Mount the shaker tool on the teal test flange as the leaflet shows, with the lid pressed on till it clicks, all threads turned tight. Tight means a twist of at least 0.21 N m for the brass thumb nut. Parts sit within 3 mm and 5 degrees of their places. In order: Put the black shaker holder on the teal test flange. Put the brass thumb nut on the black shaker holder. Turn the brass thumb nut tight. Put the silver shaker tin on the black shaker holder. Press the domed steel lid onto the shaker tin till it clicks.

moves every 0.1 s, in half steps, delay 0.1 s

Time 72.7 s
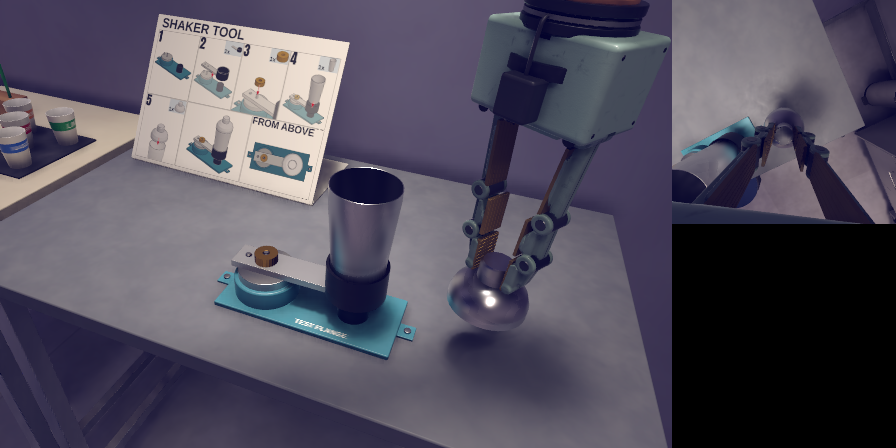C534 R550574351499600499556500417036e450430338

R468404516499500506500
R460408520499500506500
R447420526499500506500
R435428531499500506500
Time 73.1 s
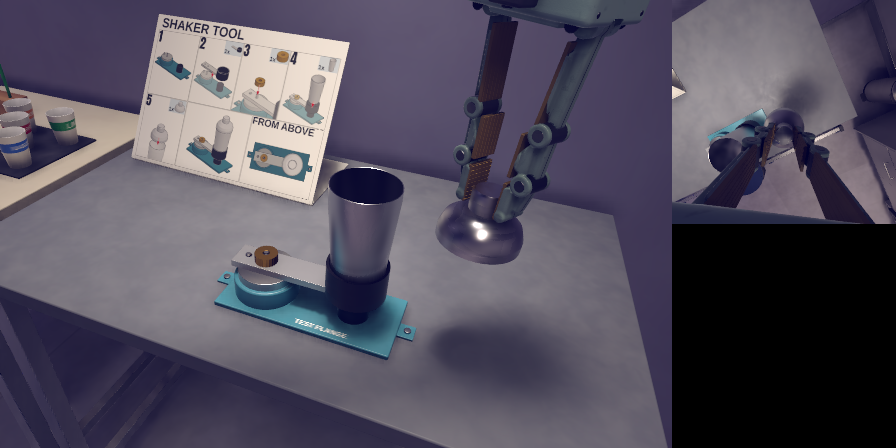C534 R543554354496600499556501417036e440420339

R424444537499500508500
R418462539
R422488539501500508500
R431506532
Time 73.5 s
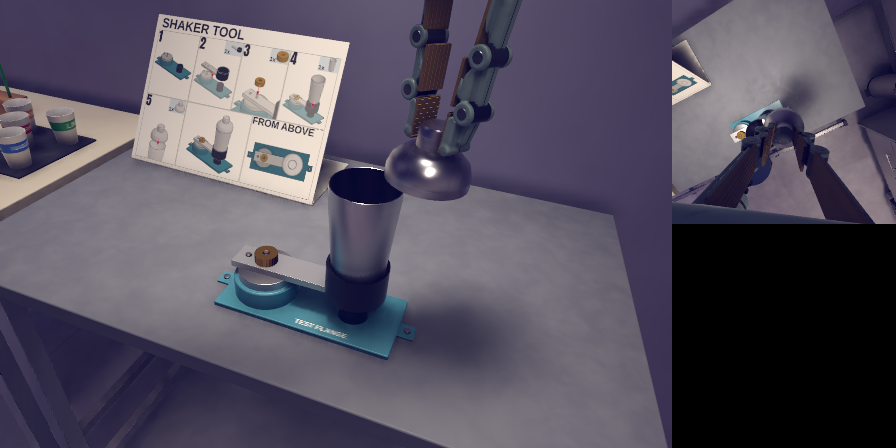C534 R528542361494600498556501417036e427409342

R454520521501500506500
R473520513501500506500
R489514505
hold
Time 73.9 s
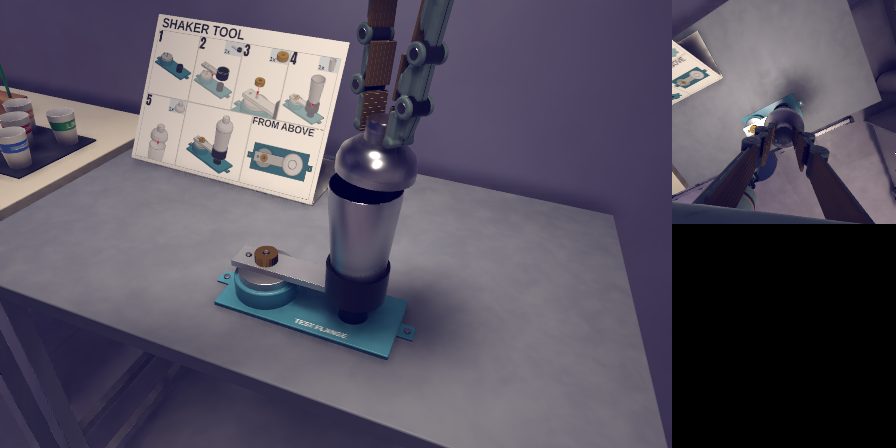C534 R517544366492600498556503417036e422405344

hold
hold
R502510500
R500518498
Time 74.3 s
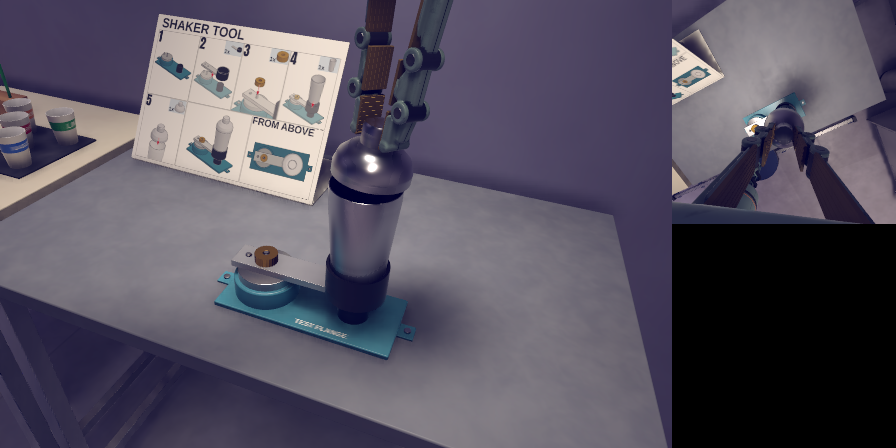C534 R516545367491600498556504417036e423406344

R494516497
R487504495500500496500
R488502497501500490500
R490506499502500486500
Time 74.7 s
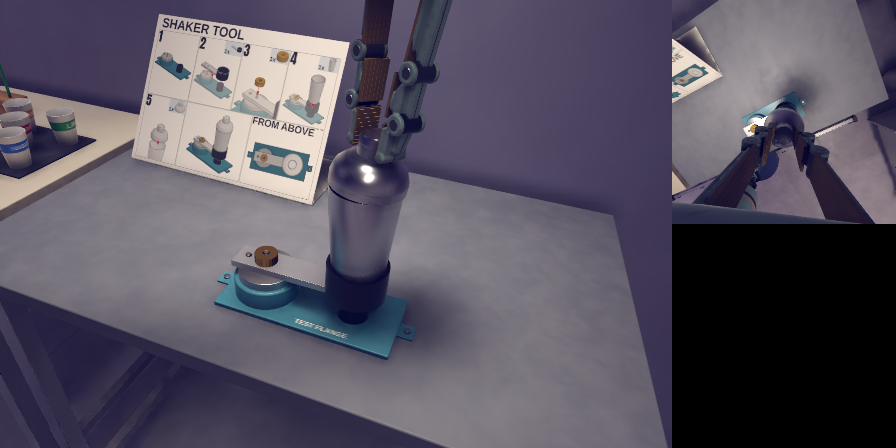C534 R515548366491600498556503417036e422406344

R494508499503500488500
R498510500503500494500
R502506500502500498500
hold
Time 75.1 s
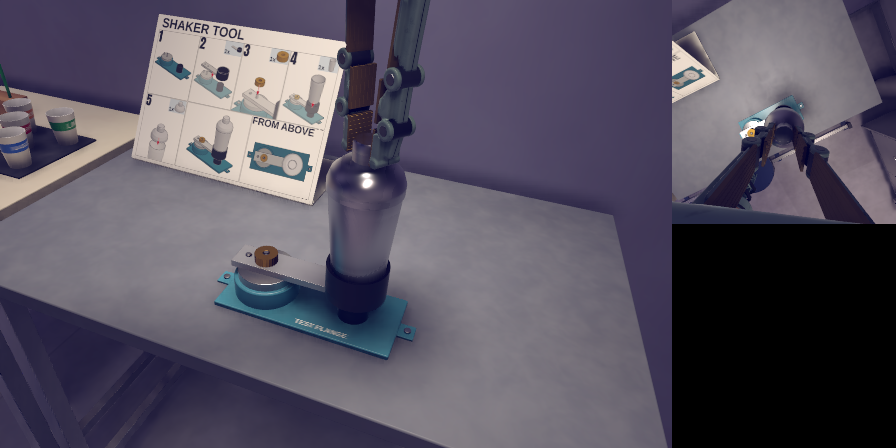C534 R514550366500600500556500417036e417402343

R500502500
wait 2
R500506500
R500510500
R500514500
R500518500
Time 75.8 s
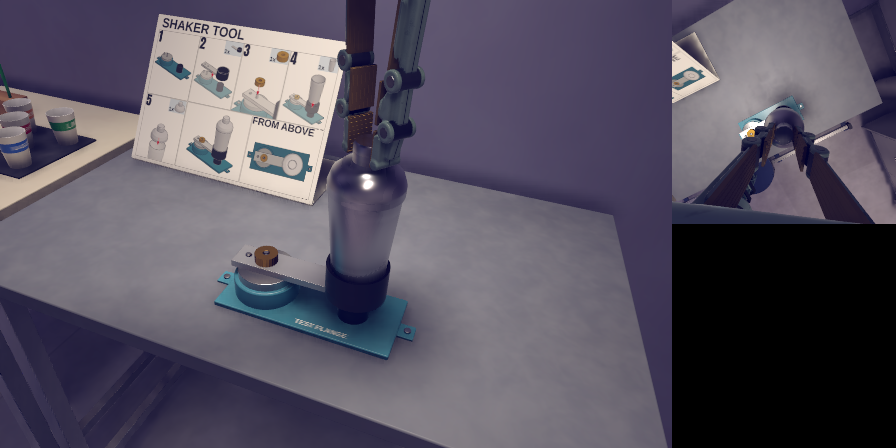C534 R514550366500600500556500417036e417402343

hold
hold
R502510500
R500504500500500500521
R500502500
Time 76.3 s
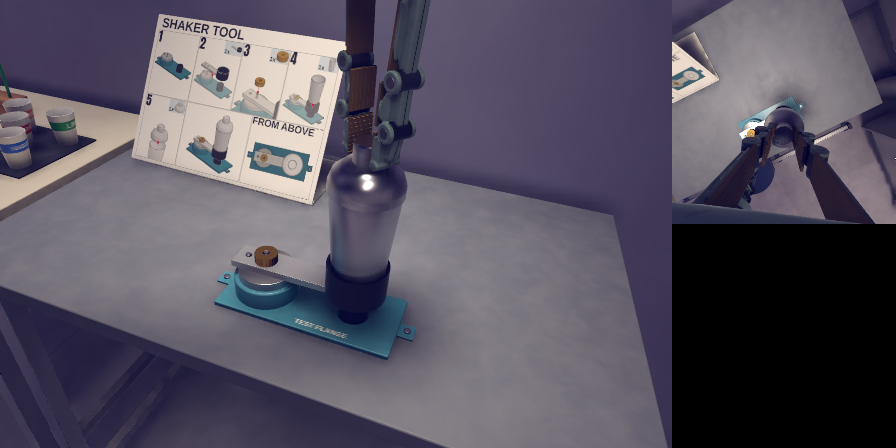C534 R514550366500600500556500417036e417402343

hold
hold
hold
hold
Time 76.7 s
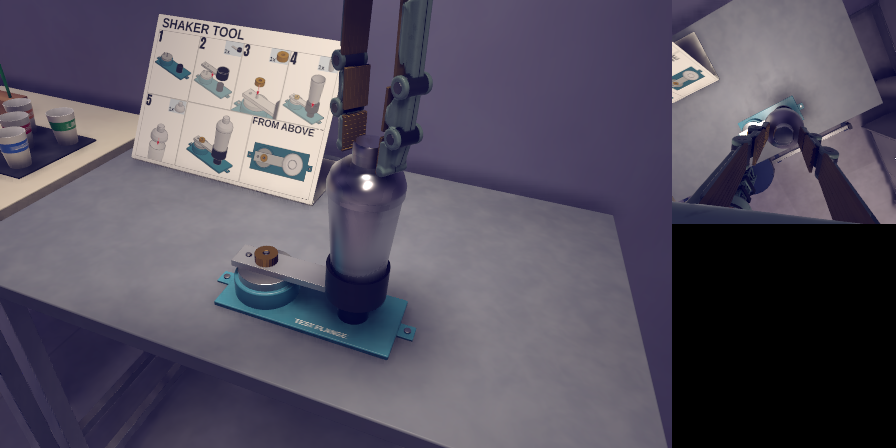C534 R514550366500600500556500417057e417402343

R500496500
R500482500
R500462500
R500442500
R500430500
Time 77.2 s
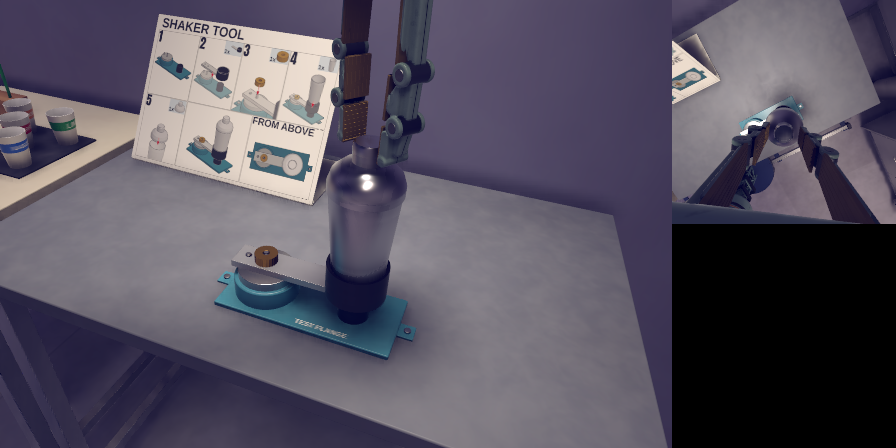C534 R514546366500600500556500417057e415401342

R500428500
R500438500
R502458500
R500472500
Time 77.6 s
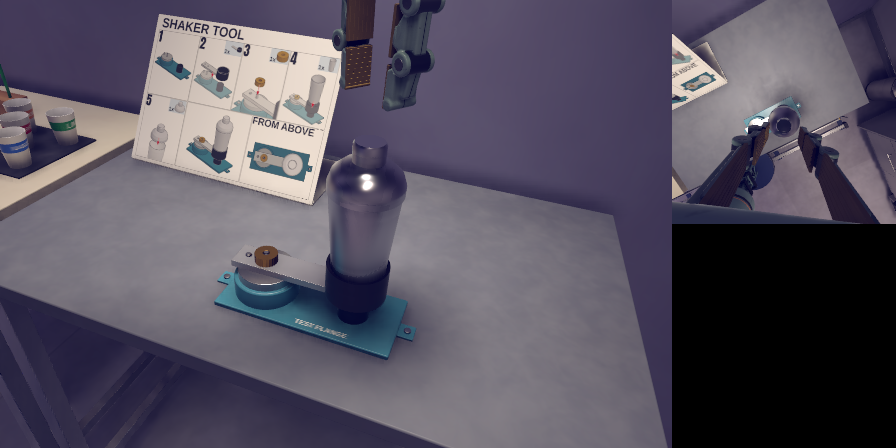C534 R514531366501600500556500417057e409397341

R500488500
hold
hold
R500500500
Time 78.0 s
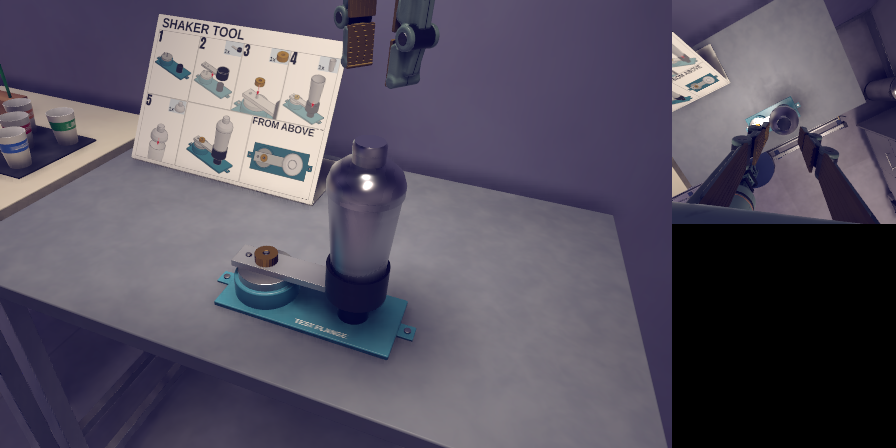C534 R514528366500600500556500417057e408396341

hold
hold
hold
hold
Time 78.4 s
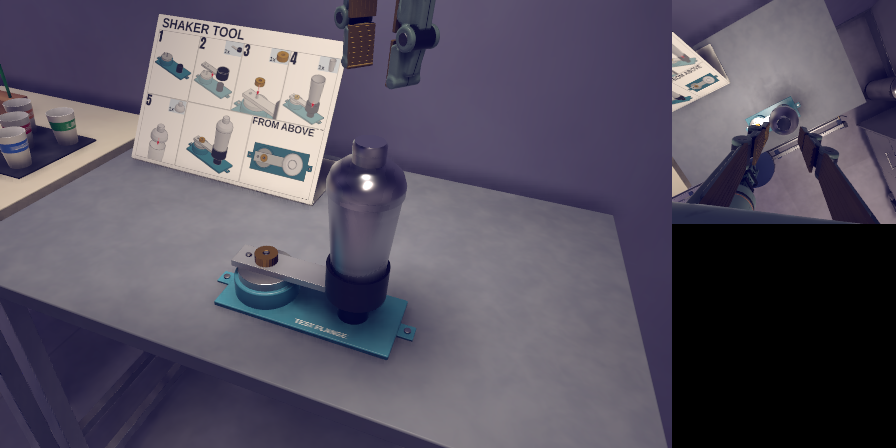C534 R514528366500600500556500417057e408396341

hold
hold
hold
hold
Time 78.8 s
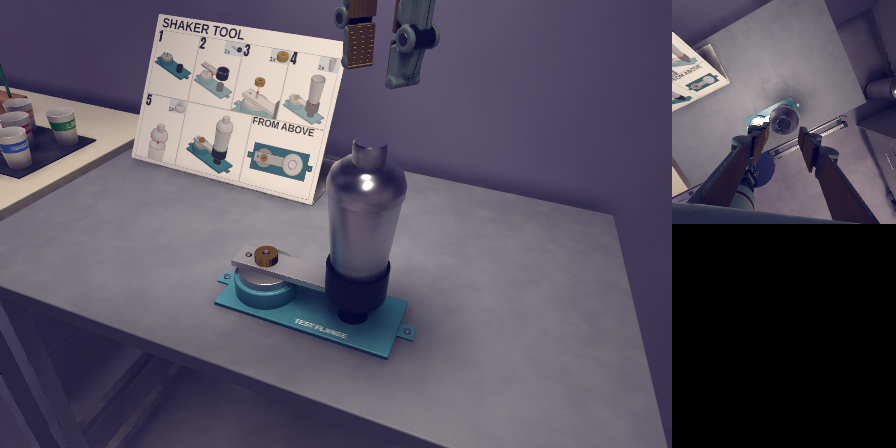C534 R514528366500600500556500417057e408396341

hold
hold
hold
hold
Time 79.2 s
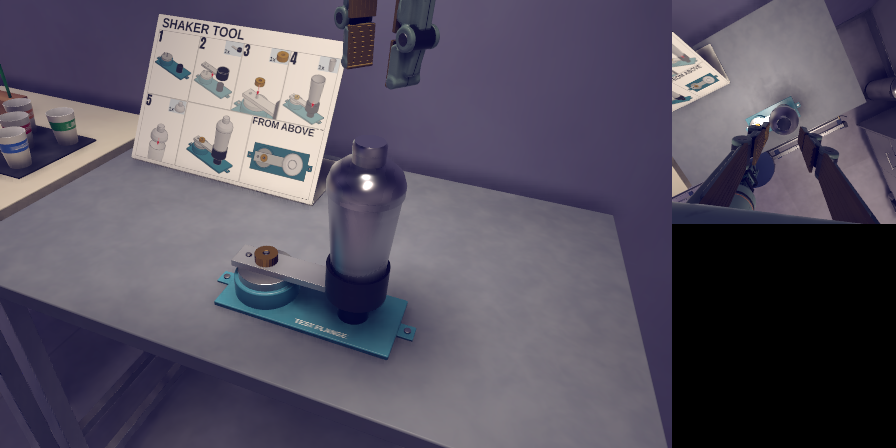C534 R514528366500600500556500417057e408396341

done
